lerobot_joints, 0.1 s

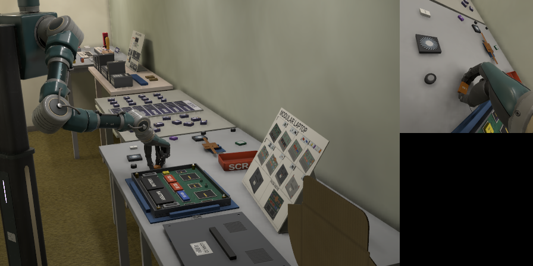R joints -49 25 27 115 51 -41 -23, 248 -371 15, 1 0 -100, 100 7 1, 28, tips 15 23 124, 24 66 126, 7 66 126, -10 40 66, -21 39 59. Torso joints 813. Base. Camera -1224 -1693 704, 77 58 -28, 59 -80 -4
{"j1.pos": -48.6, "j2.pos": 25.2, "j3.pos": 27.2, "j4.pos": 115.5, "j5.pos": 51.3, "j6.pos": -41.3, "j7.pos": -23.0, "grip.pos": 30, "thumb_x.pos": 14.7, "thumb_y.pos": 22.8, "thumb_z.pos": 124.5, "index_x.pos": 24.1, "index_y.pos": 66.3, "index_z.pos": 126.2, "middle_x.pos": 6.6, "middle_y.pos": 66.3, "middle_z.pos": 125.7, "ring_x.pos": -9.6, "ring_y.pos": 40.2, "ring_z.pos": 65.9, "little_x.pos": -21.2, "little_y.pos": 39.2, "little_z.pos": 59.3, "t1.pos": 812.8, "forward.pos": 0.0, "left.pos": 0.0, "turn_left.pos": 0.0}

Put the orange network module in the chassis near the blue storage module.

{"j1.pos": -49.1, "j2.pos": 25.4, "j3.pos": 27.7, "j4.pos": 116.3, "j5.pos": 51.2, "j6.pos": -42.2, "j7.pos": -22.4, "grip.pos": 13, "thumb_x.pos": 15.8, "thumb_y.pos": 32.2, "thumb_z.pos": 122.6, "index_x.pos": 23.1, "index_y.pos": 62.0, "index_z.pos": 124.6, "middle_x.pos": 6.6, "middle_y.pos": 62.7, "middle_z.pos": 124.4, "ring_x.pos": -9.6, "ring_y.pos": 40.2, "ring_z.pos": 63.3, "little_x.pos": -21.2, "little_y.pos": 39.2, "little_z.pos": 57.3, "t1.pos": 812.7, "forward.pos": 0.1, "left.pos": -0.1, "turn_left.pos": 0.0}
